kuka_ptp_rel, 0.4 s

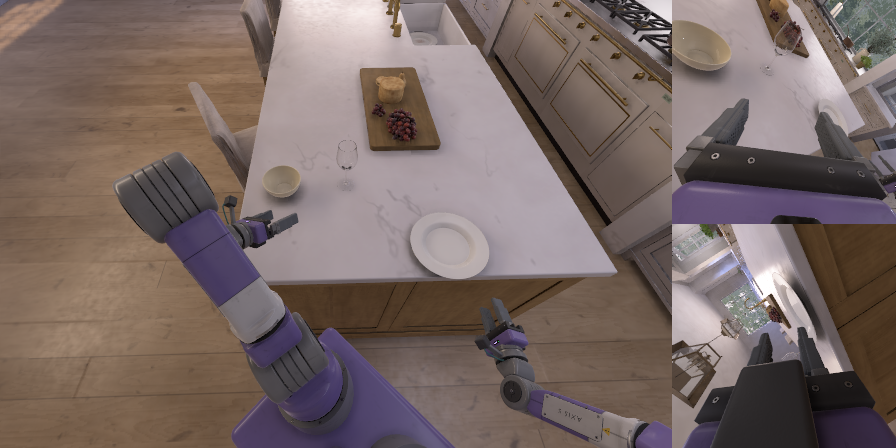R joints 31 57 13 125 130 54 -99, 500 -90 1028, 76 58 -29, -40 8 -91, 38. L joints 79 13 -7 134 92 65 43, 258 490 1147, 91 5 -41, 24 -87 44, 94. Torso joints 388. Camera 22 49 1816, 41 38 -83, 69 -73 0

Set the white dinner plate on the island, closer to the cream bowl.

R: PTP_REL {A1 -9.71, A2 12.19, A3 -0.27, A4 -4.62, A5 10.96, A6 10.46, A7 -20.22}
L: PTP_REL {A1 0.02, A2 -0.13, A3 -0.02, A4 0.16, A5 0.00, A6 0.02, A7 -0.07}
